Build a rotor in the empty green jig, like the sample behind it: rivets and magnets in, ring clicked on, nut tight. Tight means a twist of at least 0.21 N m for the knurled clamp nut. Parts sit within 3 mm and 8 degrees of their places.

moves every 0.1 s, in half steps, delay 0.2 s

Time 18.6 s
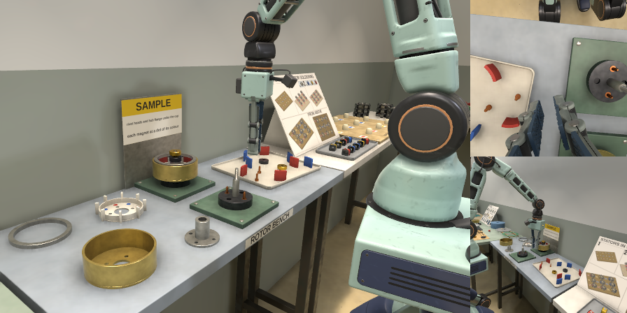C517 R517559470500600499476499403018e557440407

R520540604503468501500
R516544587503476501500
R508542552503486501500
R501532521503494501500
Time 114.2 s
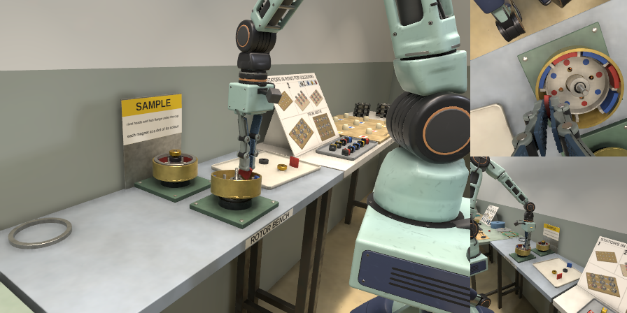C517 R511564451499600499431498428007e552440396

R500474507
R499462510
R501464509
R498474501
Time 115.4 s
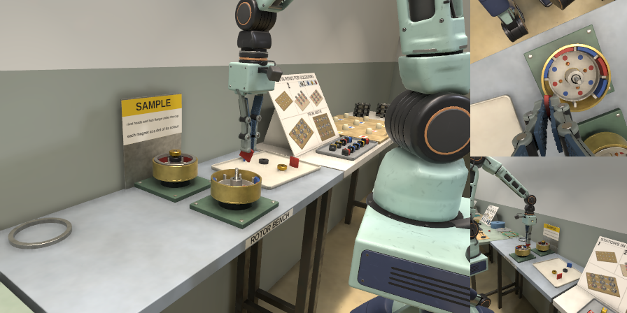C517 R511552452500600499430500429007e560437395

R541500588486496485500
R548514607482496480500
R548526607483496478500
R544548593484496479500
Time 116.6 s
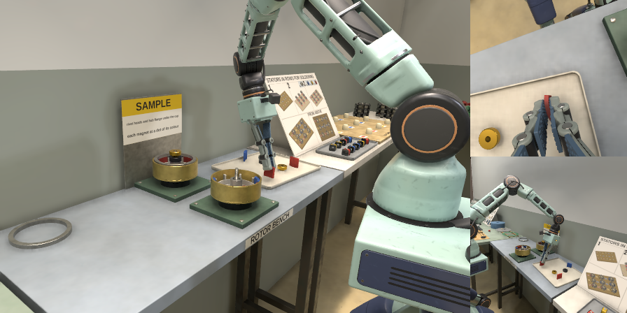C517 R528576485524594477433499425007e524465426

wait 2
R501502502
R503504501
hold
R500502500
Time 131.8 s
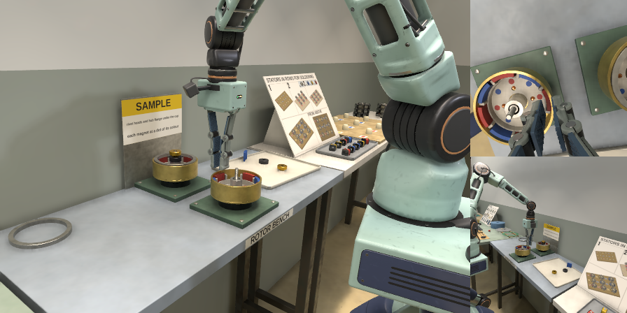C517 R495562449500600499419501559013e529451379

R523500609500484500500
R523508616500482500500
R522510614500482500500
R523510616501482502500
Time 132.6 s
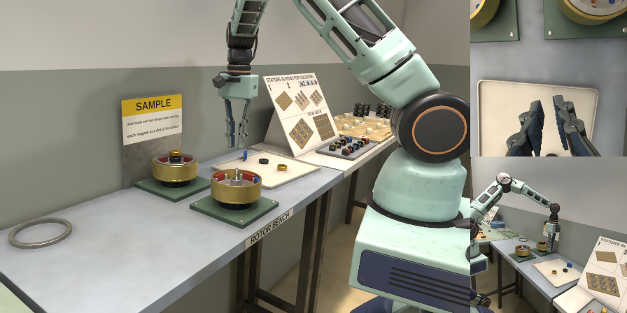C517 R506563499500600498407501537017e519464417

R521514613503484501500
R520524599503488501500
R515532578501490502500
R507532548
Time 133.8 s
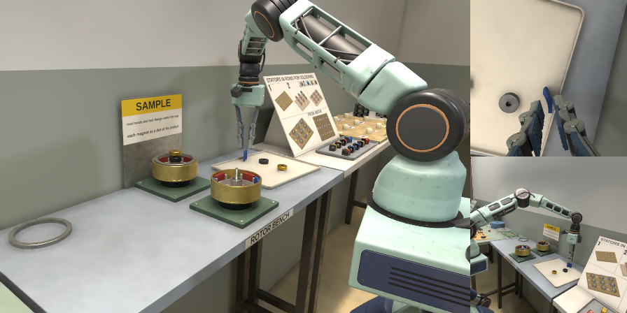C517 R513573529499600499403500523017e523481444

R499516498
hold
hold
hold
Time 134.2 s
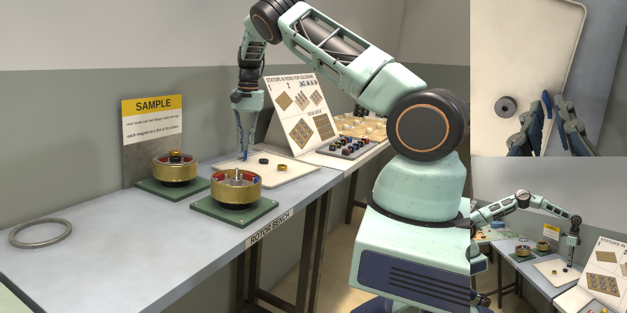C517 R513577529499600499403500523017e522483444

R500500500500500500483
R500502500
hold
hold
hold
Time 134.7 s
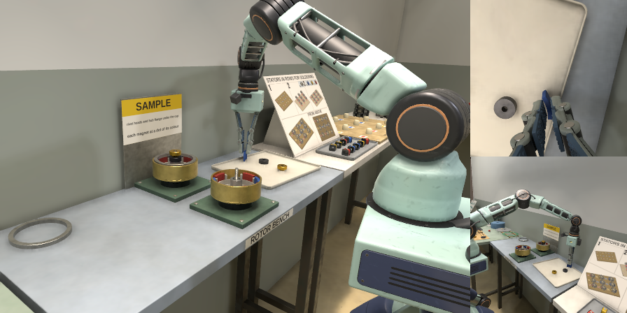C517 R513577529499600499403500523007e522483444

hold
hold
hold
R499486496500502500500
R499470484500506500500
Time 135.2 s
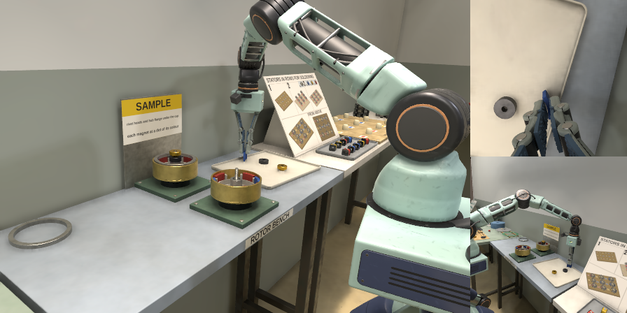C517 R513577529499600499403499523007e522483444

R494454451500518500500e489460450
R490448418500532500500e481444419
R487452392500544500500e481436398
R487458377499554498500
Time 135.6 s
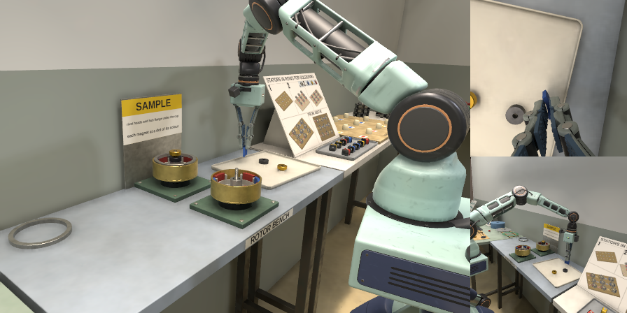C517 R512570522499600500406499533007e521478439

R487464375496562498500
R486464373496564498500
R485464371497566499500e506460381
R486466373499564498500
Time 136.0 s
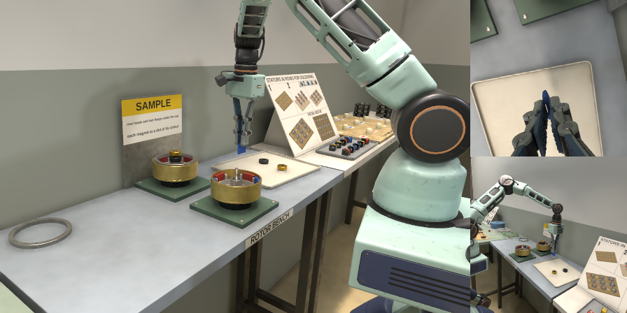C517 R509561495499600500427499569007e518464415

R486468373497560499500
R486470376497554499500
R488486393496542498500
R489502414498530497500e511504426
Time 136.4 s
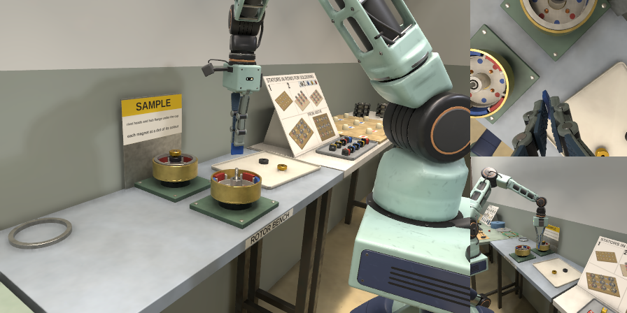C517 R504553464499600500470500595007e524454383

R494518451499518498500e499510458
R500526481e492510488
R498518497498502501500
R500506500
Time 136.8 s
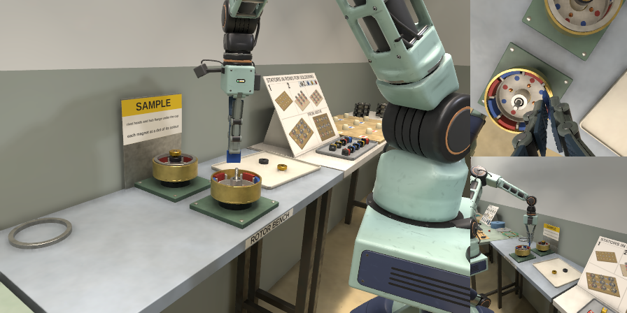C517 R503556452500600500484500599007e525455372

R500500500
hold
hold
R500506500
R502514499
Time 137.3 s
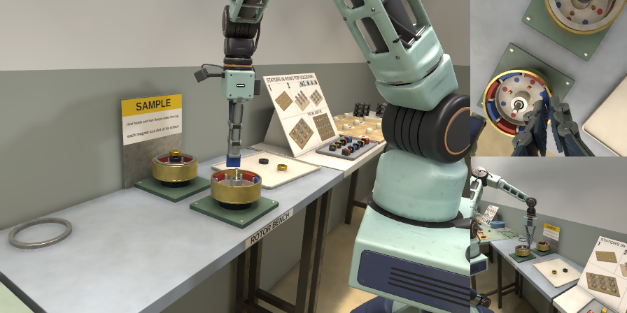C517 R503557452500600499484501599007e524455373

R503520501
R501522502
R499524503
R499524503
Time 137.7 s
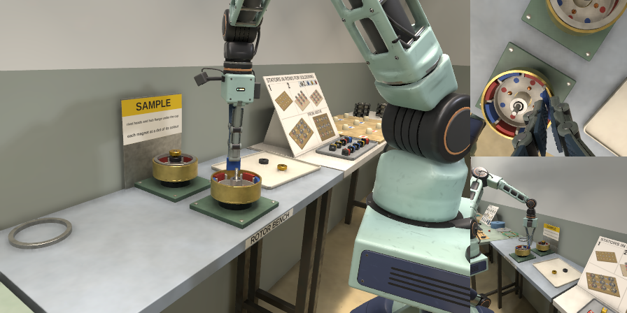C517 R503560452500600499484501599007e523456373

R501520502500502500500
R500514500
R500506500
hold
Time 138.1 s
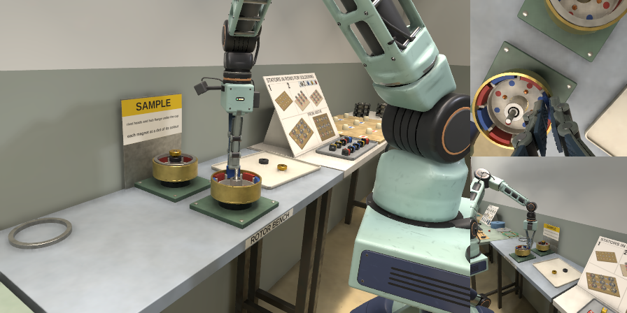C517 R503565453500600499485501599007e521458375

R500500500
hold
R500500500500500500514
R500500500500500500506
hold
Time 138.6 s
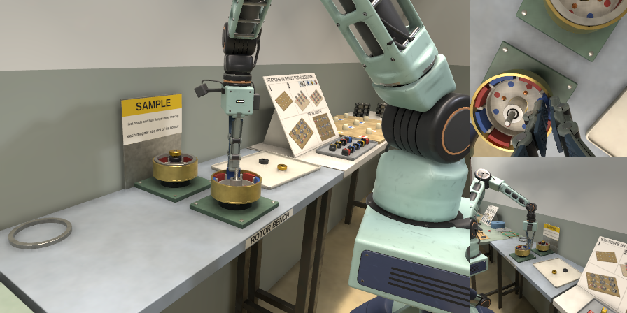C517 R503566453500600499485501599007e521458375

hold
R500498500
R496488498500498500500
R488476493500494500540
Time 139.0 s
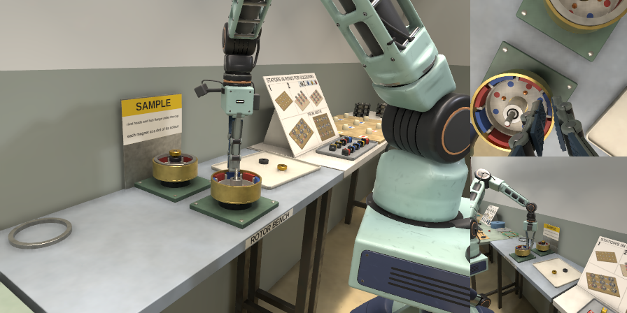C517 R503566453500600499485501599013e521458375

R464476478500482500540
R435484463500470500540
R409498449500454500540
R397510441500440500540e485516481
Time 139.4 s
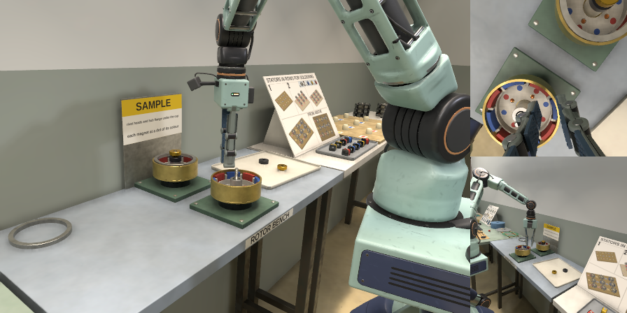C517 R497561449500600499476501597030e523457373

R392516437500432500540
R392518437500428500540
R390516438498422501540
R393516439499422503528
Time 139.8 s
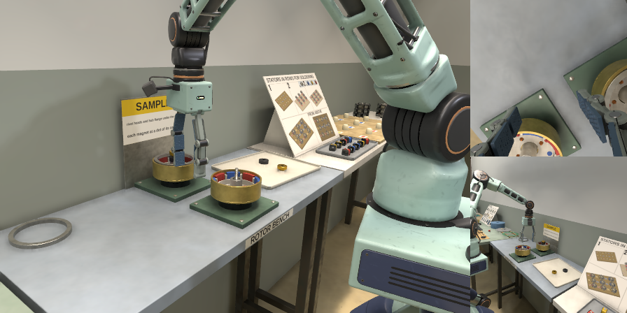C517 R475564437501600499435501576087e520460369

R392518437499422503500e468534502
R389518436499424503500e462542504
R389518439499432503500e459546507
R394516440499442503500e457550511
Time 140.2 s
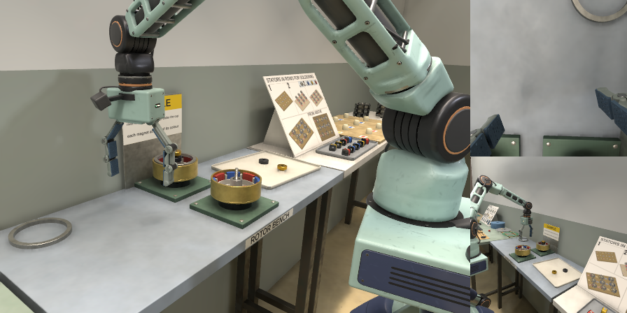C517 R451567424501600500404501527122e514466369

R390520438498452501500e453562516
R394522440499466503500e450570518
R402530445498480504500e453578519
R418536455
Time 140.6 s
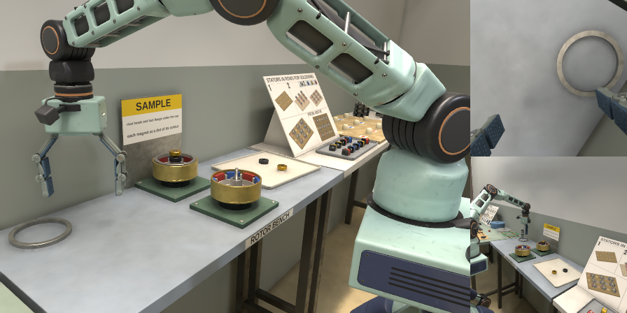C517 R427571411502600500401502486122e504478372

R448538475
R479534490
R493518497
hold
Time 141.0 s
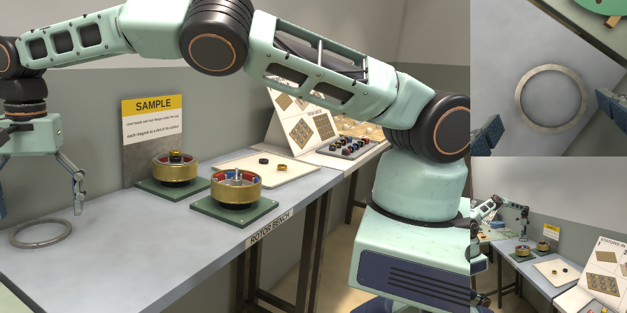C517 R412578404501600499402501481122e495495376

hold
hold
R501514502
R501526502
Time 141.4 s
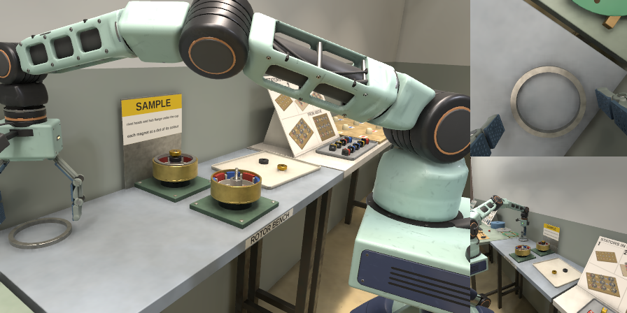C517 R412580403500600499402500481122e495496376

R500526500
R500516500
R500508500
hold
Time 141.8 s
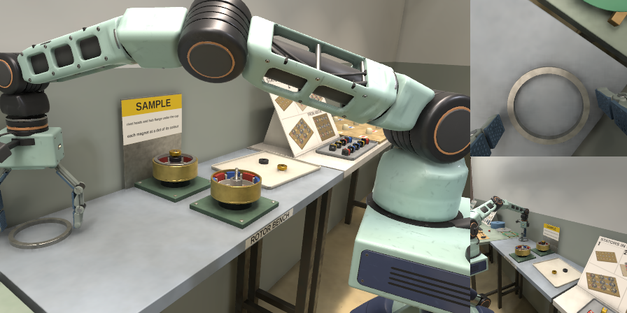C517 R412584403500600499402500481122e494497376

hold
R500500500500500500478
hold
hold
hold
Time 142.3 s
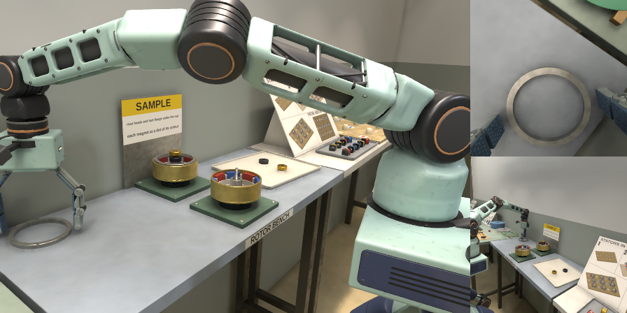C517 R412585404500600499402500481121e494498376

hold
hold
R500500500500500500492
hold
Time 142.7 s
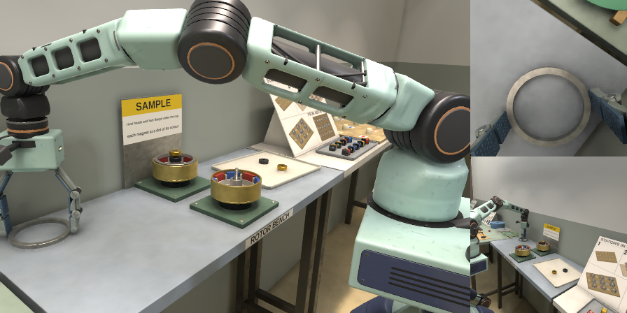C517 R412585404500600499402500481107e494498376

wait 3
R501484502
R508468505
R536450515
R568442527
R593444540e552408471
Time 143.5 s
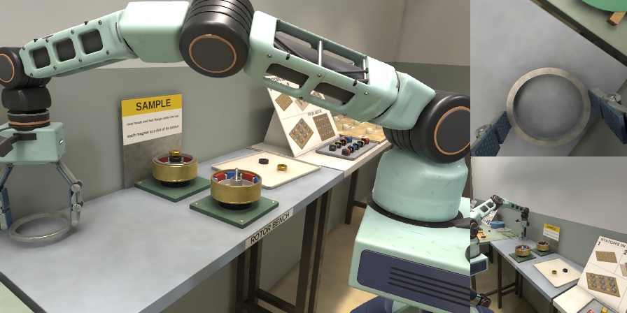C517 R413580404500600499402499481107e495495376

R604456546
R613466548
R614470550
R618472552
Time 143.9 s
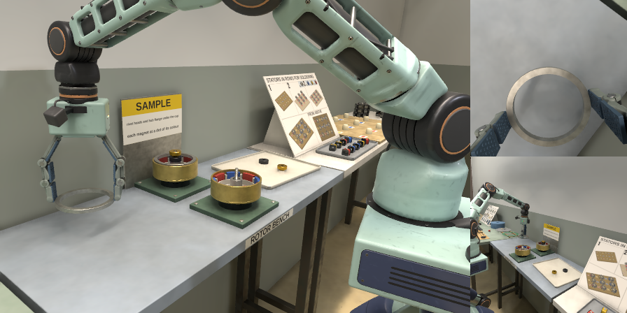C517 R434570412498600498402498481107e506475370

R618472552
R615472549
R614470550e564448513
R615470552
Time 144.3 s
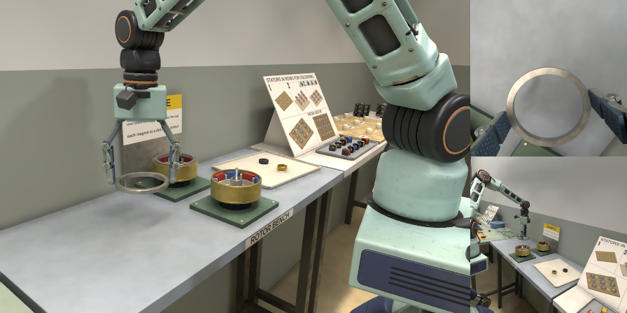C517 R460564422499600499402498481107e521459371

R615474552
R615478552
R614486550
R594504541
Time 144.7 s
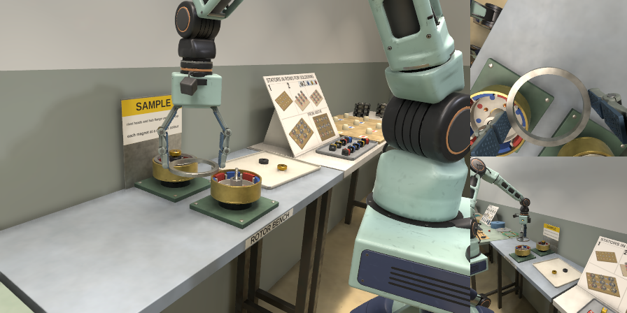C517 R485558432499600499402499481107e537447376

R573522536502500496500
R541532523
R515532509
R502520503
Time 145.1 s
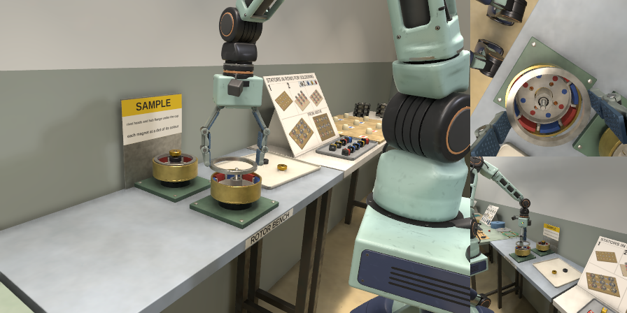C517 R504560440500600499402499480107e549441382

hold
hold
hold
R499504498506500501500
R501508497511500502500
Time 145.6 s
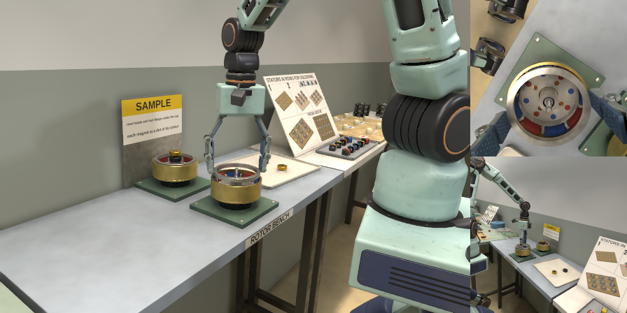C517 R505564440500600500402500481107e546442383

R501508497
R500506500504500502500
R499504498
R501500497500500500500
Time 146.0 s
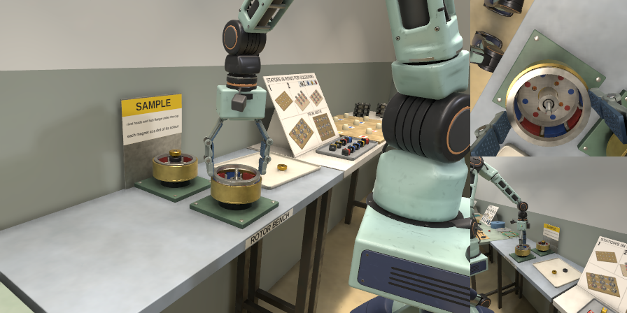C517 R505565440499600505402500480107e547441381

R501502497497500499500
R500504500494500499500
R500506500492500498500
R500508500493500497500
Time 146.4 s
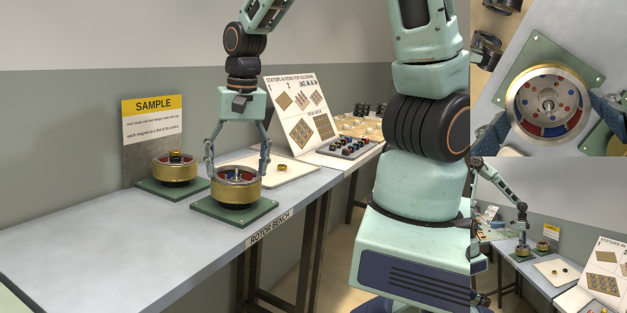C517 R505566440499600505402500481107e547441381

R500508500
R500506500498500501500
hold
hold
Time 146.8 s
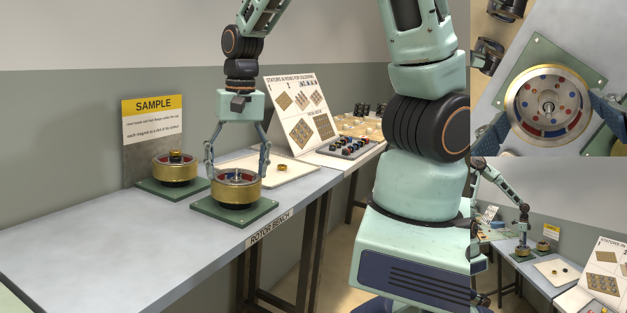C517 R505567440500600500402500481107e544442383

R500500500
R500496500
R500494500
hold
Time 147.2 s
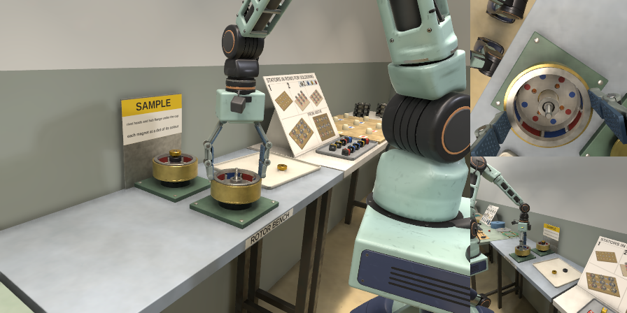C517 R505567440500600499402500480107e544443383

hold
R500500500
hold
R500494500
R500488500
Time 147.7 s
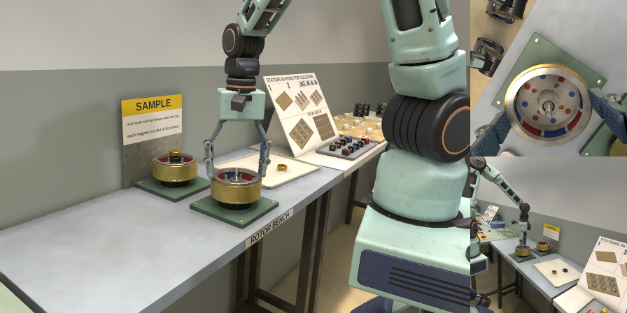C517 R505567440500600499402499481107e544442383

R500486500
R500486500
hold
hold
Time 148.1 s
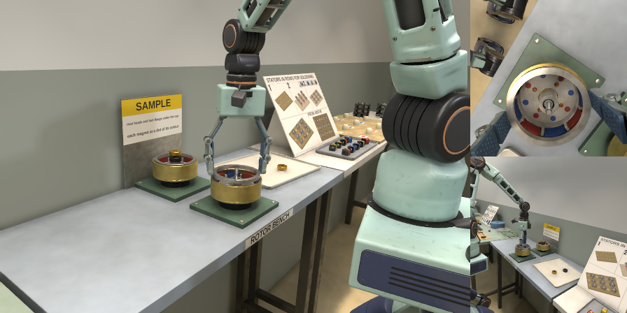C517 R505564440499600499402499481107e546441383

hold
R500506500506500501500e498502487
R500510500511500502500e502500482
R500508500510500501500e502500489
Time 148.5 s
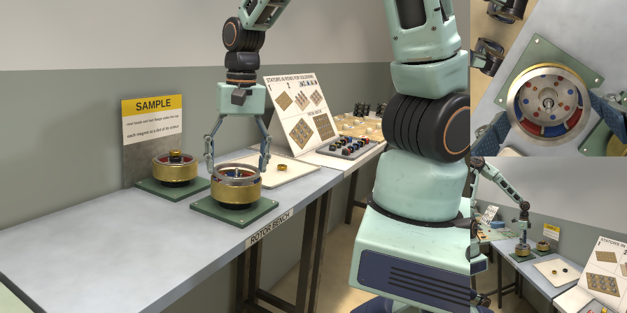C517 R505564440499600500402499481107e547441383

R500506500
R501504497500500500500
R501502497
R502502499497500499500
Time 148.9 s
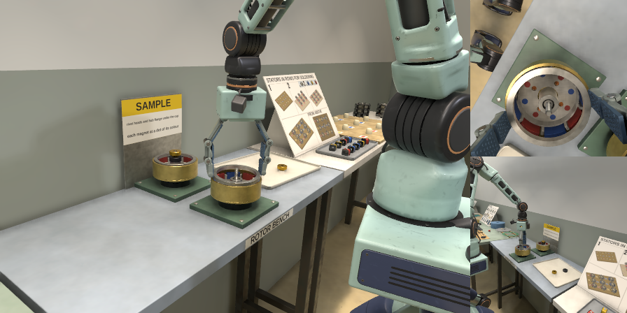C517 R505566440499600505402500481107e547441380

R500504500494500499500
R500506500492500498500
R500506500493500500500
R500508500
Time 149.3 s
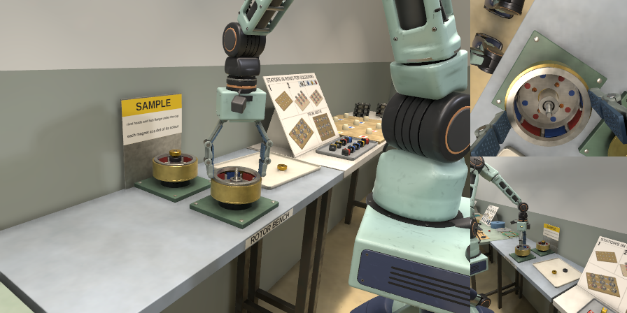C517 R505566440499600502402500481107e546442381

R500506500499500498500
hold
hold
R500500500
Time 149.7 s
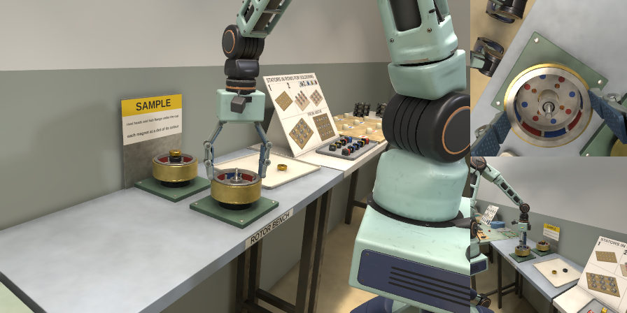C517 R505567440500600499402500481107e543443383

R500498500
R500496500
hold
hold
R500498500500502500500
R500500500
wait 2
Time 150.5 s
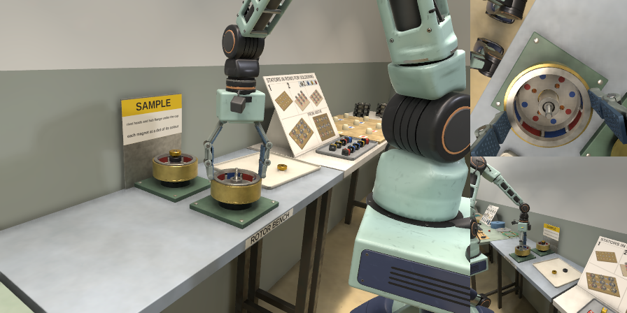C517 R505567440500600499402500482107e543443383

hold
R500500500500500500514
R500500500500500500510
hold
hold
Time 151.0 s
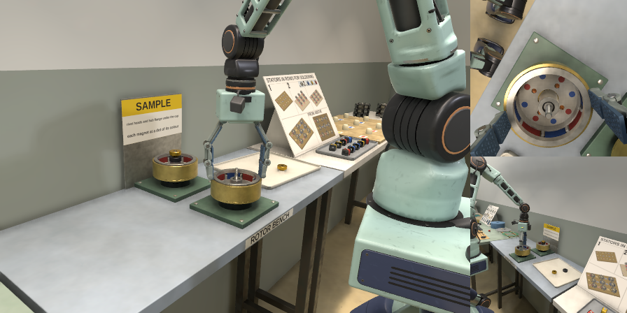C517 R505567440500600499402500482110e543443383

R500494500
R502482503
R506474524500500500460
R513474556500500500460
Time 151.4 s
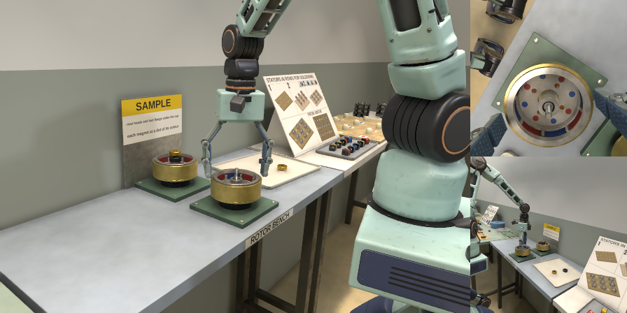C517 R505567440500600499402500482117e544442383

R523484586500500500460
R527496604500500500460
R529504617500500500460e440530558
R529508622e441536567
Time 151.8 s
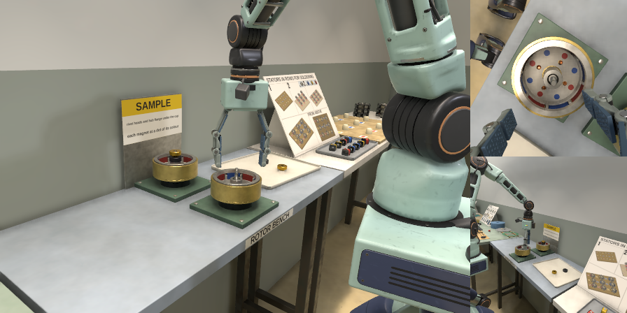C517 R508562451500600500402500482086e543442387

R530508619e453538574
R532508618
R530510619
R531510621
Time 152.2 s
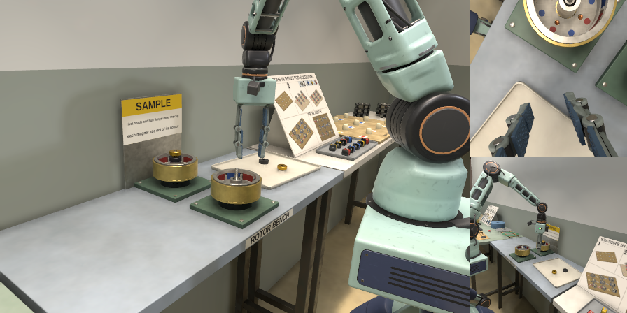C517 R516563480500600498402499482046e529452407

R532510618
R530516619e489556593
R527528607503498501500e492560586
R522540593
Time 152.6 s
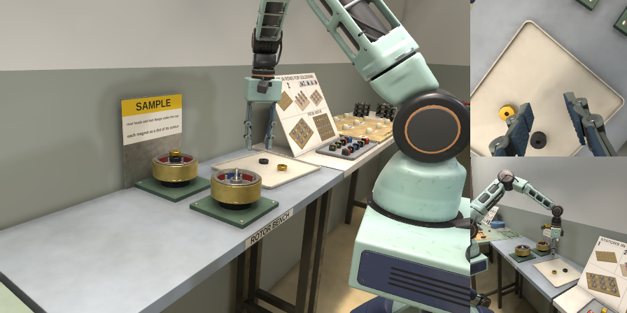C517 R523566506499600498402499482046e526463428

R517542566
R506540532
R500526507
hold
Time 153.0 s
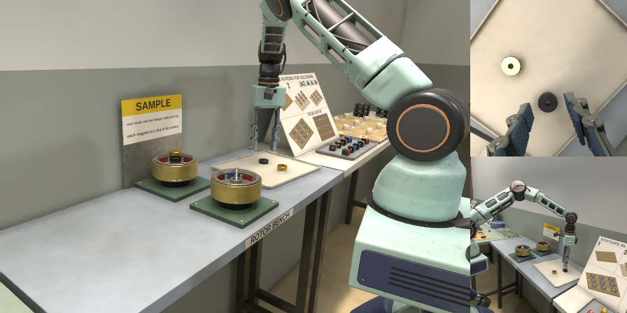C517 R528573522499600498402499481046e527473440

hold
hold
hold
R500514500
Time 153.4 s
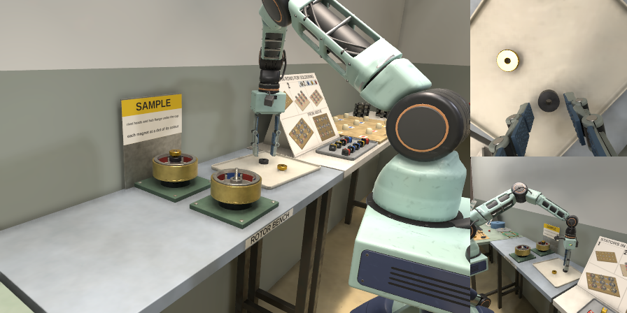C517 R528576523499600499402499481046e527474441

R500526500
R500528500
R500518500
R500508500
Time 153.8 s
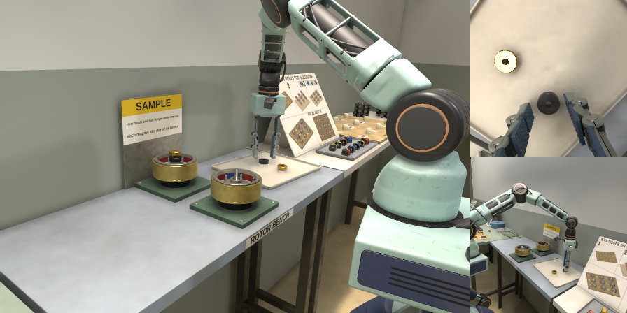C517 R528579523499600499402499481046e526475442

hold
R500500500500500500474
R500502500
hold
